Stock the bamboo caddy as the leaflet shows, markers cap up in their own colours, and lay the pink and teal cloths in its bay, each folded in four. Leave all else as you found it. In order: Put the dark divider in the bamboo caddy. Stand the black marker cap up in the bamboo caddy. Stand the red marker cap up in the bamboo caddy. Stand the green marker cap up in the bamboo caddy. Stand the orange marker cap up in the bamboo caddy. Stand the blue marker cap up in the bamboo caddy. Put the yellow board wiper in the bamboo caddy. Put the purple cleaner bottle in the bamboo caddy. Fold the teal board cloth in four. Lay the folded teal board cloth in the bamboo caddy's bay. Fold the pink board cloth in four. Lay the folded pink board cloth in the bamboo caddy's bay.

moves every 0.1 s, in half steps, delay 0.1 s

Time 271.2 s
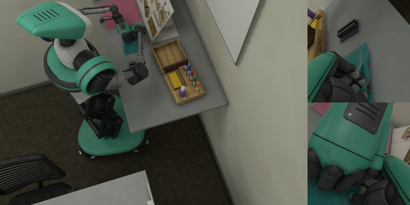C566 R453935568500600499474501597003t515535625i521557625m504550626r487548622l472550609e461873462 L435935562510599502458502591005t513467625i521445626m504449626r487450622l472450610e344874566

R503508498t505539480i498480491m501491494 Lt507458477i498524488m501511493
Rt505541476i498478490m501490494 Li497523488m501512493
Ri496479490 Lt507459477m502513493
Ri492481491m500489494 Li497523488
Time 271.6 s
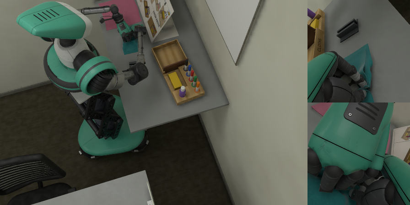C566 R453935568499600499474501597000t518540624i525554625m505551625r487548622l473551609e461873462 L435935562510599503458502591000t513463624i521449625m503449625r487451622l473451609e344874566

Ri496479490 Lt508459477
Rl500499500 Li497524488m504513493
hold
Ri499478489 Lt508459476m504514493
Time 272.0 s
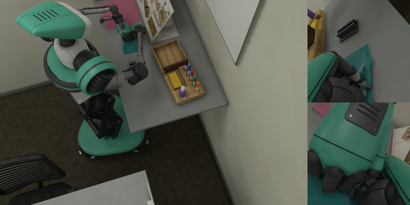C566 R452935568499600499474501596000t515541624i520556625m503550624r487548622l473550609e461873462 L435935562510599503458502591000t512462624i521449626m501449625r487451622l473451609e344874566

Li497524487
Lt508458476
R506504498 L498502501
R506496498 L497494502
R509486498 L497482502
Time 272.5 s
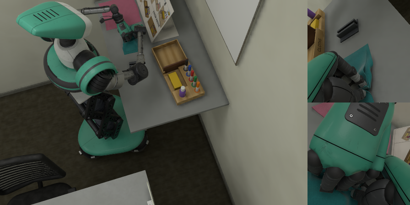C566 R452935568499600499474501596000t515541624i521555625m503550624r487548622l473550609e461873462 L435935562510599503458502591000t512462624i521450626m503449626r487451622l473451609e344874566

R509472498500498497500 L500470503500498500500
R507466499 L500466503t509460477
R506470498 L498470501
R506480498 L497480500
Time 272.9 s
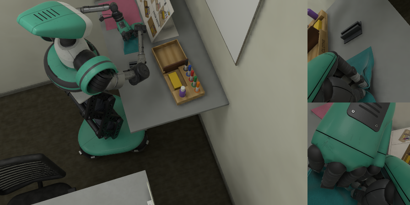C566 R453931567500600499473501596000t515541624i521556625m503550624r487548622l473550609e463873461 L435931562510599503457502590000t512460623i521450626m503448627r487451622l473451609e343872567

hold
hold
hold
R504494499 L497494500
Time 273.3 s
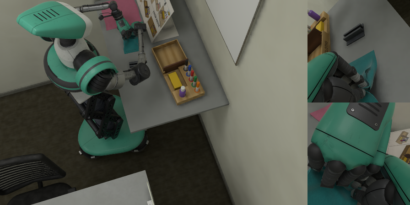C566 R453928567500600499473501596000t515541624i521556625m503550624r487548622l473550609e464872461 L435928562510599503457502590000t512460623i521450626m503448627r487451622l473451609e342872568

R504488499 L497488500
R504478499 L497478500
R504470499 L498470501
R506460501 L498460501
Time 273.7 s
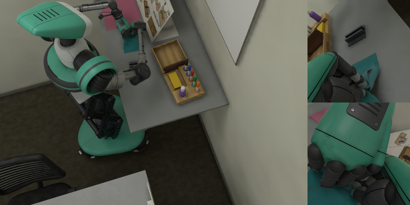C566 R453926567500600499473501596000t515541624i521556625m503550624r487548622l473550609e464872461 L435925562510599503457502590000t512460623i521450626m503448627r487451622l473451609e342871568

R506452501 L498452501
R506440501 L499442498
R504432499 L499434498498498501500
R507426499502502499500 L499428498
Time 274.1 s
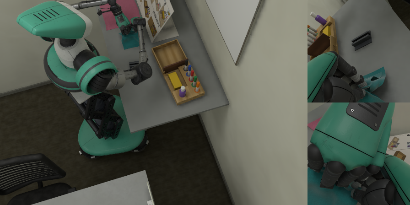C566 R453917567500600499473501596000t515541624i521556625m503550625r487548622l473550609e466870461 L435917562510599503457502590000t512460623i521450626m503448627r487451622l473451609e341869570

R509422498 L502424499
R515426496 L508428497500500500500
R519432492500498497500t506535478 L515434493502500499500
R527442489i498476489 L523444487502498496500
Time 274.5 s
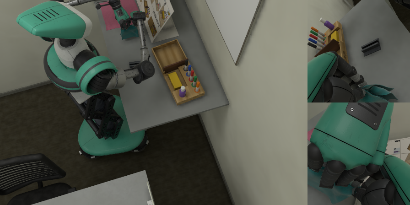C566 R454901567501600500474500596000t515545623i521557625m504545622r487548622l473550609e470866461 L436901562510599503457502590000t512460623i521450626m503448627r487451623l473451609e342865573

R536450484501498494500t506536478i498475489m501494497r500499499l500499500 L530452483501498494500
R543460481501498494500 L539460479501498492500
R551468477501498492500i496473488r500499500 L547470475503498490500
R560480473501498492500i496471487m501495498e529482472 L556480471504498489500
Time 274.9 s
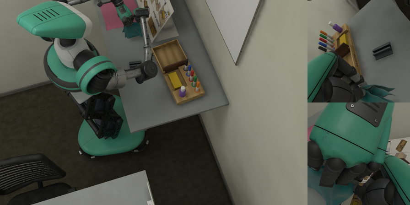C566 R461892564504600501472500596000t515551621i524560627m504542621r487547621l473549609e474863459 L443892558515599504456503590000t512460623i521450626m503448627r487451622l473451609e347865574

R568486469501498492500 L563488467503496488500
R571492467501496492500 L568494464503496488500
R572496465503496490500t505531480 L571498464503496485500
R574498464503496490500 L573498463505498483500
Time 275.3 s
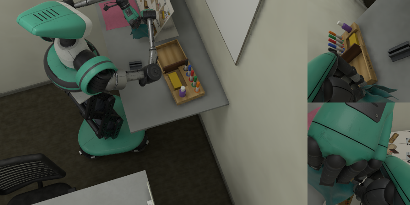C566 R474890558510599502470501595000t515551621i522560627m505539619r487547622l473549609e479860453 L456890552522597506454505589000t512460623i521450626m503448627r487452622l473451609e356867573

R574498464501498489500 L573498463503498485500
R574498464501498489500i497470486 L571498461503496485500
R572500465503496490500 L571500461503496485500
R571502467503496490500 L568500464505496483500
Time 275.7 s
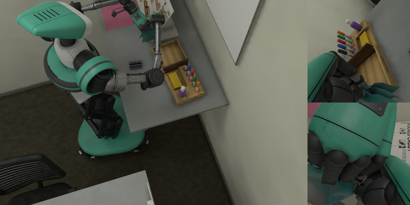C566 R487889551517599503469502595000t515551621i522560627m505539620r487547622l473549609e483859446 L469889546530595508453507588000t512460623i521449626m503448627r488452622l473451609e367870569

R568502469503498490500 L565504466504498486500m503516491
R560508473503498490500 L559508471503498488500
R553514476501498492500 L551512474503498488500i497525487
R543522481501498494500 L541520480504498489500
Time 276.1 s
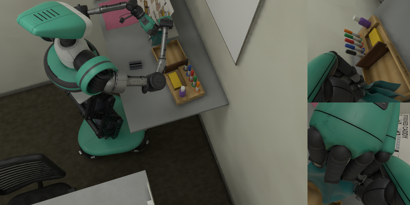C566 R502890545523597506467502594000t516551621i523560627m505539620r487547622l473549609e485858440 L483890538539591511452510587000t512460623i521449626m502448627r488453622l473451609e376871565

R536526487501498494500 L533526484503498490500
R527530492 L524530488
R518532493 L517532492501498494500
R510532497500500497500 L508532497
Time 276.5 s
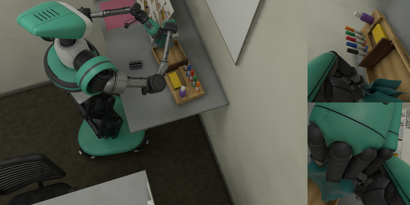C566 R509895542526596507466503594000t516551621i523560627m505539620r487547622l473549609e485858437 L490895536543589513452511587000t512460623i521450626m502448627r488453622l473451609e380873561

R504530502 L502530499
R500526503 L498526501
R500522503 L497522502
R500516503 L497516502
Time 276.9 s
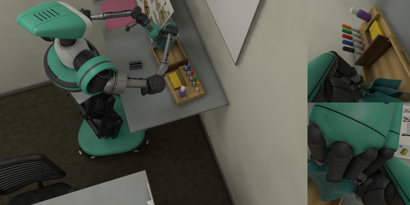C566 R510901542527596507466503594000t516551621i523560627m505539620r487547622l473549609e484860437 L491901536544589513451512587000t512460623i521450626m502448627r488453622l473451609e379875559

R498512501 L497512500
hold
R500502500
hold
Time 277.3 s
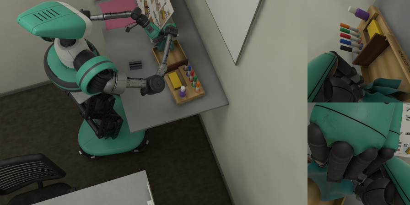C566 R510903542527596507466503594000t516551621i523560627m505539620r487547622l473549609e483861437 L491903536544589513451512587000t512460623i521450626m502448627r488453622l473451609e379875559

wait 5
R500504500 L499504498
R502510496 L499510496
R504518492 L500518490
R503524488 L503524485
R505532483 L505532481
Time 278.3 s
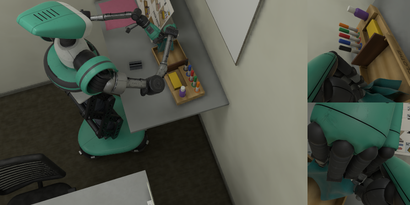C566 R510905542527596507466503594000t516551621i523560627m505539620r487547622l473549609e483862437 L491905535544589513451512587000t512460623i521450626m502448627r488453622l473451609e379876558

R508538478 L505538478
R508542475 L507542474
R509542473 L509544473
R510542471500498500500 L509544470
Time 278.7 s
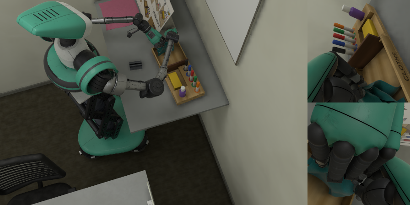C566 R511912538527596507466503594000t516551621i523560627m505539620r487547622l473549609e482864433 L493912531544589513451512587000t512460623i521450626m502448627r488453622l473451609e380878555

R512542470 L511542468502500499500
R513540469 L511540468
R512540467 L509540467
R514538466 L511540466
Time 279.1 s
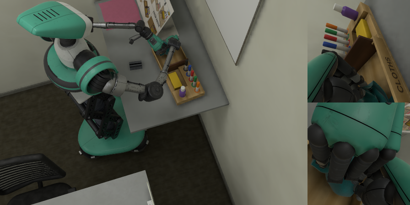C566 R513920532527596507465503594000t516551621i523560627m505539620r487547622l473549609e480866429 L495920525544589513451511587000t512460623i521450626m502448627r488453622l473451609e382880551

R514536466 L513538464
R514532466 L513534464
R513530464 L511530466
R512524467 L509522467
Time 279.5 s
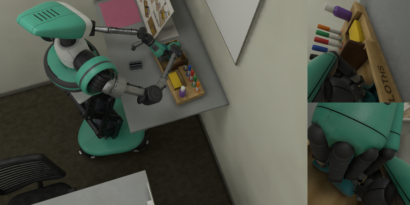C566 R516928525527596507465503594000t516551621i523560627m505539620r487547622l473549609e479868425 L498928519544589513451511587000t512460623i521450626m502448627r488453622l473451609e385881546

R512518473 L508518471
R508510481 L505512478
R506508485 L504510486
hold
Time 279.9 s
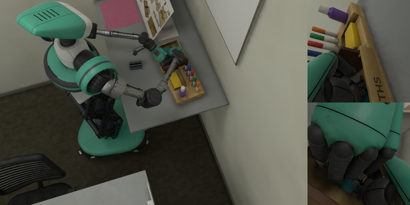C566 R518931520527596507465502594000t516551621i522560627m505539620r487547622l473549609e479868422 L500931513544589513451511587000t511460623i521450626m502448627r488453622l473451609e387882542

L500504497
hold
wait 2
R500500500500500500500
hold
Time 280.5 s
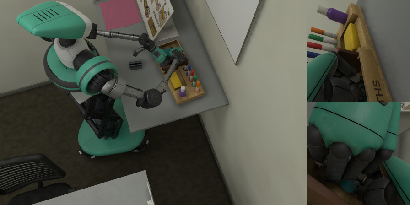C566 R518931519527596508465502594000t516551621i522560627m505539620r487547622l473549609e479868421 L500932512545589513451511587000t511459623i521450626m502448627r488453622l473451609e388882541

hold
hold
hold
R500500500
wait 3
Rt505530480
R500504500t504521487i497477490m500503501r500504500l499504500 Lt508470485i498517492m503510494r500497500l499497500
R500508500t501499498i498491495m499514504r500507499l498512501 Lt505491496i499498499m502498497r499489501l498489501
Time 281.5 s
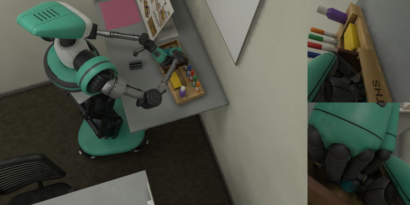C566 R518931519527596508465502594000t516551621i522560627m505539620r487547622l473549609e479868421 L500932512544589513451511587000t511459623i521450626m502448627r488453622l473451609e387882541

Rt500481503i499502498m499522506r499519502l499519501 Lt504508501i500490500m501490498r500486500l499482501
Rt501477504i500504499m499523507r500514501l500513500 Lt504513501i500485500m500489498l500487500
R502504499t499474505i500504499r501509500l501506499 Lt504515502i500487499m501491499r500492499
Rm500509502r501503499l501502499 Lt502511501i500494499m500496500r500495500l501498499
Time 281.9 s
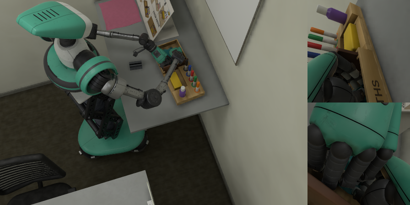C566 R518932519527596508465502594005t516539623i521562625m504556624r487562623l471565610e478868421 L500932512544589513451511587009t514464623i521441626m504439625r487440622l471436610e387882541

Rt500497500r500501499 Li500500499
Rt500503500i500503501m500502500 Li500502500
Lt500501501
Lt500500501
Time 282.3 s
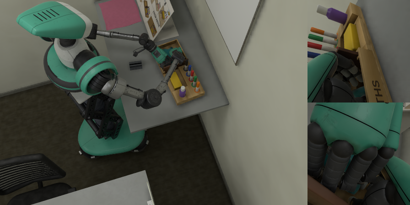C566 R519932519527596508465502594021t515528625i521564625m504564625r487565621l472567609e478868421 L500932512544589513451511587024t516474624i521435625m504435625r487435622l472434609e387882541

L501498502t499499500
R498500501 Lt499498500
R498498501 L501496502
R498494501 L500494500t500498500
R500482503 L500482500
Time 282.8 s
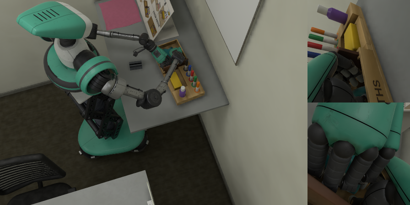C566 R518932519527596508465502594020t515529625i521565625m504564625r487565621l472567609e478868421 L500932512544589513451511587022t515472625i521436625m504435625r487435622l472434609e387882541

R500470503 L498472501
R496472511i500499500 L496472511
R492486519i500498500 L491484520
R492506522 L491504520
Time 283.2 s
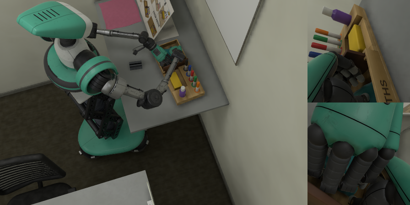C566 R518927520527596508465502594021t515529625i521566626m504564625r487565621l472567609e479867420 L500927513545588514451511587021t515471625i521436625m504435625r487435622l472434609e387881543

R494520515 L493522513
R498526504 L498528501
R504522492 L504522492
R506512485500500500500 L506512485
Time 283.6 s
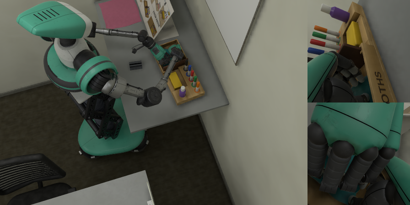C566 R517930523527596507465503594020t515529625i521564626m504564625r487565621l472567609e479868423 L499930516544589513451511587021t515471625i521436625m504435625r487435622l472434609e386882544

R505504481 L506504482
R506492482 L506490482
R506480485 L506478485
R505462493 L504460492
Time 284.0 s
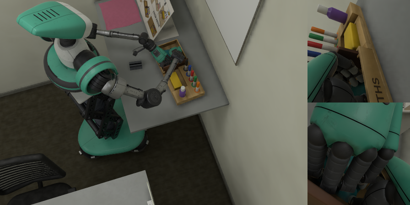C566 R518931520527596507465502594020t515529625i521564626m504564625r487565621l472567609e478868421 L500931513544589513451511587021t515471625i521436625m504435625r487435622l472434609e387882542

R502448499 L500448497
R507436502 L496436498
R509436505 L490436497
R515444506 L486444496
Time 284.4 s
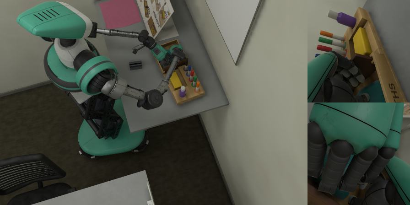C566 R519922519527596507465503594020t515529625i521564626m504564625r487565621l472567609e480865419 L500922511545589513451511587021t515471625i521436625m504435625r487435622l472434609e387881543

R512458506 L486458496
R508474504 L492476496
R504490502
hold
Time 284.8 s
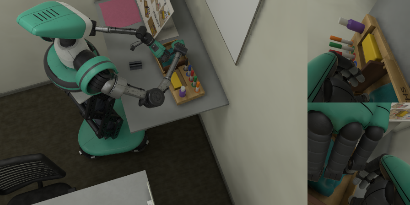C566 R521913520527596507465503594020t515529625i521564626m504564625r487565621l472567609e482863419 L498913511545588513451511587021t515471625i521436625m504435625r487435622l472434609e386880546

hold
hold
L488502497498500501500t500505500i500495501m500495501r500494500l500494500
L471502495497500505500t500511500i500489501m500489501r500489500l500488500
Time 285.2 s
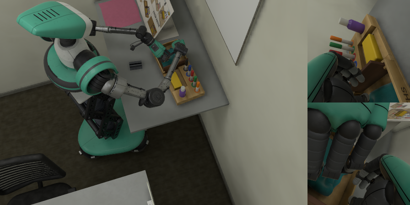C566 R522913520527596507465503594020t515529625i521564626m504564625r487565621l472567609e482863420 L498913511544589513451511587021t515471625i521436625m504435625r487435622l472433609e386880546

L448506493495498509500t500512500i500488500m500488500r500489500l500488500
L428508491493496513500r500492500
L408512487489494519500
L395512484488492520500
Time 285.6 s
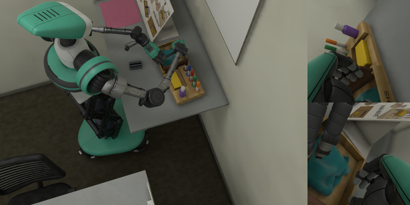C566 R522913520527596507465503594020t515529625i521564626m504564625r487565621l472567609e482863420 L486914509538592511449511585045t515483625i521423625m504423625r487423622l472421609e380883548

L388514485486492521500
L386514486487494523500
L388514485487494523500
L388514485487494523500
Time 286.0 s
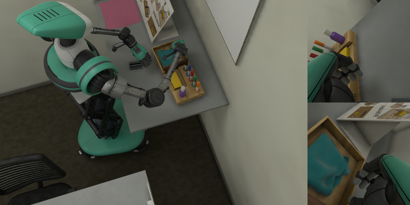C566 R522913520527596507465503594020t515529625i521564626m504564625r487565621l472567609e482863420 L463917506524597504444511582046t515484625i521423625m504422625r487422622l472421609e364886550

L388516485486492524500e416498503
L389514489487492523500e416492503
L393514501490490523500
L400516519493486523500
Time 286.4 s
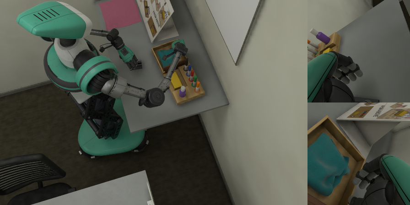C566 R522913520527596507465503594020t515529625i521564626m504564625r487565621l472567609e482863420 L443920503511599497438509578046t515484625i521423625m504422625r487422622l472421609e347885552

L410516544496480524500
L416516562500476523500
L423514577503474523500
L428514583505472522500
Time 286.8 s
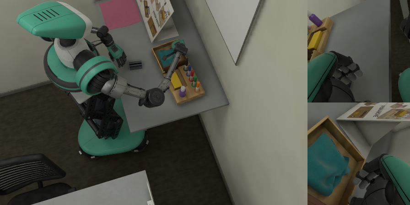C566 R522913520527596507465503594020t515529625i521564626m504564625r487565621l472567609e482863420 L422923513495600495427500568046t515484625i521423625m504422625r487422622l472421609e330878557

L439512590505470519500
L450510594505468516500e450438524
L470508598506466511500
L493504600505464506500
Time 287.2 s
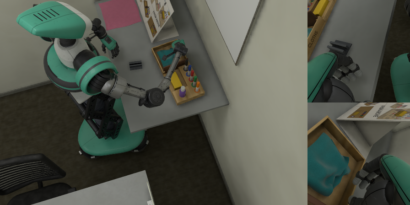C566 R522913520527596507465503594020t515529625i521564626m504564625r487565621l472567609e482863420 L410926531484599496415488551046t515484625i521423625m504422625r487422622l472421609e318865563

L515498606504464499500
L529496610506464495500
L537496611507462492500
L539496610507462492500
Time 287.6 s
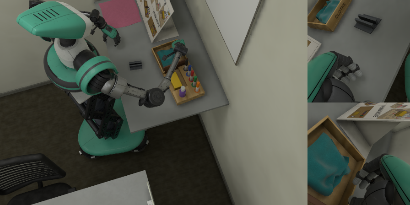C566 R522913520527596507465503594020t515529625i521564626m504564625r487565621l472567609e482863420 L413925552486599495405488527046t515484625i521423625m504422625r487422622l472421609e315858566

L540494608508462491500
L540492608508462491500
L539494610508462491500
L538496608507462492500
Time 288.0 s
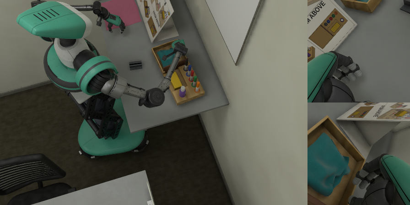C566 R522913520527596507465503594020t515529625i521564626m504564625r487565621l472567609e482863420 L422924574493600496400493501046t515484625i521423625m504422625r487422622l472421609e318861566

L535502598507466492500
L530510583507472492500
L523520561506478495500
L517526540505486496500
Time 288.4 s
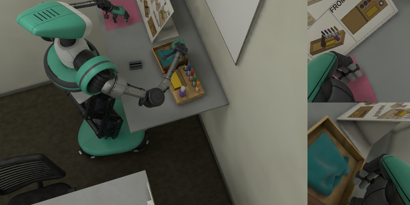C566 R522913520527596507465503594020t515529625i521564626m504564625r487565621l472567609e482863420 L429925593499600498402499478046t515484625i521423625m504422625r487422622l472421609e324866566

L509526518
L502522506502498499500
L500512500
hold
